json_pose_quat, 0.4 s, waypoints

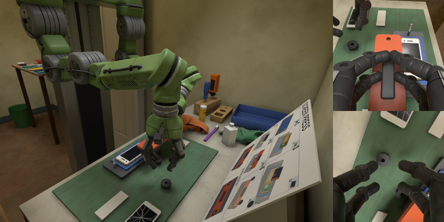R 624 -154 103, 0 0 -100, -85 -52 0, 28, tips 18 -22 147, 18 22 147, -18 22 146, -18 -22 147. L 518 -51 122, 8 -79 -60, -100 -10 0, 0, tips 18 7 143, 18 -5 142, -18 -16 146, -18 15 146. Base. Camera 875 -461 430, -57 71 -40, 77 64 4
{"right": {"position": [0.624, -0.154, 0.103], "rotation": [0.001, 0.872, -0.490, 0.000], "gripper": 0.028, "thumb": [0.018, -0.022, 0.147], "index": [0.018, 0.022, 0.147], "middle": [-0.018, 0.022, 0.146], "ring": [-0.018, -0.022, 0.147]}, "left": {"position": [0.518, -0.051, 0.122], "rotation": [0.298, 0.663, -0.603, 0.330], "gripper": 0.000, "thumb": [0.018, 0.007, 0.143], "index": [0.018, -0.005, 0.142], "middle": [-0.018, -0.016, 0.146], "ring": [-0.018, 0.015, 0.146]}, "base": [0.000, 0.000, 0.000]}

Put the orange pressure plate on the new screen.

{"right": {"position": [0.626, -0.154, 0.062], "rotation": [0.000, 0.889, -0.458, 0.001], "middle": [-0.018, 0.022, 0.147]}, "left": {"position": [0.469, -0.123, 0.121], "rotation": [0.304, 0.658, -0.607, 0.326], "thumb": [0.018, 0.006, 0.142], "index": [0.018, -0.002, 0.140], "middle": [-0.018, 0.000, 0.139], "ring": [-0.018, 0.000, 0.139]}}
